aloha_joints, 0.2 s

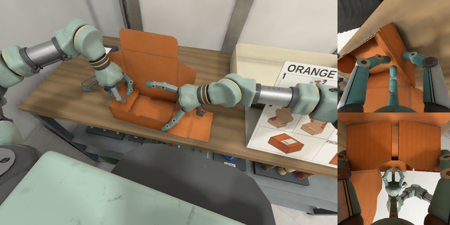R joints 81 21 -100 108 -99 24 102, 415 157 926, -5 86 -51, -88 21 43, 142, tips 0 -96 138, 85 49 137, -78 45 142. L joints 63 69 -61 117 -120 104 104, 407 319 905, 1 -25 -97, -3 97 -25, 27, tips 0 31 147, 14 -9 142, -14 -9 142. Torso joints 340. Base. Head 19 55. Camera 93 25 1363, 54 18 -82, 32 -95 0
[1.097, 1.212, -1.073, 2.035, -2.086, 1.810, 1.816, 0.19, 0.000, 0.031, 0.147, 0.014, -0.009, 0.142, -0.014, -0.009, 0.142, 1.415, 0.364, -1.752, 1.883, -1.719, 0.421, 1.788, 1.00, 0.000, -0.096, 0.138, 0.085, 0.049, 0.137, -0.078, 0.045, 0.142, 0.340, 0.000, 0.000, 0.000, 0.325, 0.966]

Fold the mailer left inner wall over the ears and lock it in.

[1.083, 1.211, -1.074, 2.021, -2.083, 1.791, 1.805, 0.22, 0.000, 0.053, 0.148, 0.004, -0.003, 0.139, -0.004, -0.003, 0.139, 1.405, 0.355, -1.747, 1.875, -1.699, 0.413, 1.764, 1.00, 0.000, -0.089, 0.142, 0.080, 0.046, 0.141, -0.078, 0.045, 0.142, 0.340, 0.000, 0.000, 0.000, 0.324, 0.965]
